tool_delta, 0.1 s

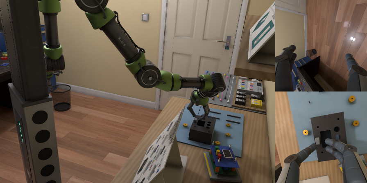R 337 647 1159, 11 97 21, 89 0 -45, 22, tips 0 -20 145, 12 19 146, -12 19 147. L -573 703 1722, 19 74 65, -26 67 -69, 126, tips 0 75 145, 12 -74 147, -12 -74 147. Base. Camera 1620, 1 41 91, 100 -3 0

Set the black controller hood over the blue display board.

R508490503502500492501t500499500i500500500m500500500 L500500500 B500500500
